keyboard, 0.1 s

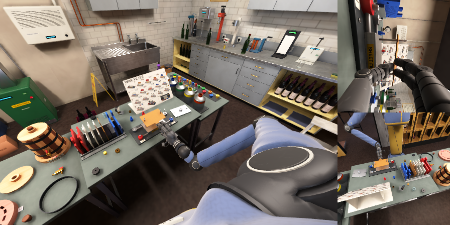R -69 683 610, -62 -6 78, 4 -100 -5, 0, tips 0 -10 176, 15 10 177, -15 9 177. Base. Camera 777, 0 67 74, 100 0 0

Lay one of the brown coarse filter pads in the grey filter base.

> f6 k1 l1
